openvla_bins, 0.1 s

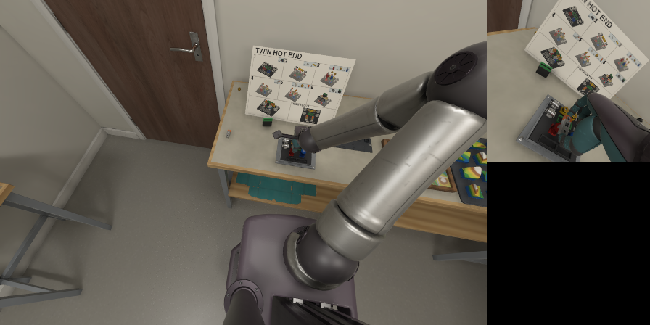R 210 -70 834, 0 47 88, 19 -87 46, 20, tips 14 24 124, 15 72 125, 7 45 63, -10 43 56, -22 42 51. Base. Camera 791, 0 -47 -88

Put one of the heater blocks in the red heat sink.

128 129 130 128 128 128 12 128 128 128 128 128 128 128 128 128 128 128 128 128 128 128 128 128 128
